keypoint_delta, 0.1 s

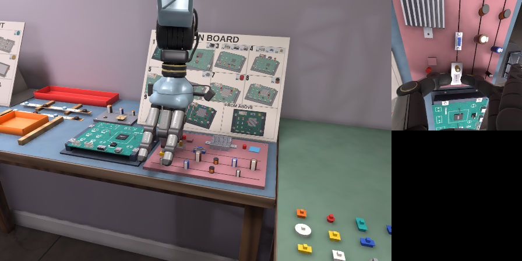R -55 367 676, -4 99 -14, -25 -14 -96, 17, tips 0 -22 158, 30 119 162, 0 18 160, -30 116 165. Camera 379, 1 43 90, 100 -2 0

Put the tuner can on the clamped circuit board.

R499490500499500496501501505t500501499i500501499m500497499r500504497
